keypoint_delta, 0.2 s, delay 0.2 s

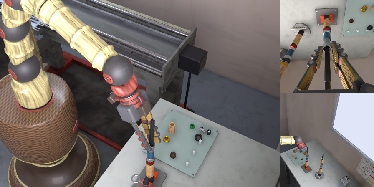R 32 902 601, 33 92 -21, 52 1 85, 25. Camera 1166, 0 75 67, 100 0 0

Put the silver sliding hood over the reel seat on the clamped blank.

R500524500504500507496500494
